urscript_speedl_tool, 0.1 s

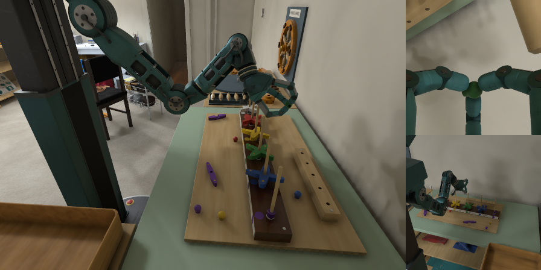R 266 273 629, 84 49 -24, 54 -68 49, 14, tips 0 -15 136, 13 8 136, -14 8 136. Base. Camera 476, -1 51 86, 100 1 0

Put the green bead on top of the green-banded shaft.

speedl(in_tool([-0.019, -0.020, -0.022, -0.22, -0.20, 0.67]), a=5)
rq_move(255)
set_thumb([0.000, 0.000, 0.000])
set_index([0.000, 0.000, 0.000])
set_middle([-0.010, 0.000, 0.005])
set_base([0.000, 0.000, 0.00])
